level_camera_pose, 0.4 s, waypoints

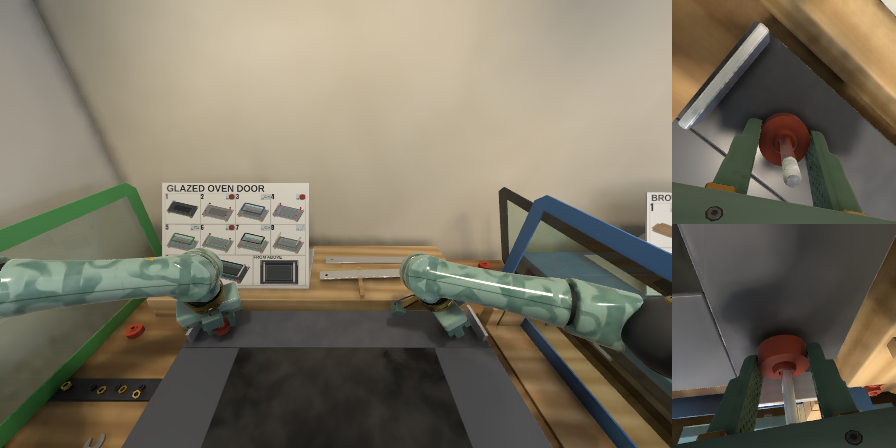R 274 471 342, 52 84 11, -22 0 98, 37. L -273 473 341, -12 97 22, 88 0 47, 36. Base. Head 0 30. Camera 544, 0 50 87, 100 0 0
R569618335552584511478500598037 L432618335488597522588500547036 B500500500 E500500

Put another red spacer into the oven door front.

R569619335551585511478500598050 L432620335488597522588500547050
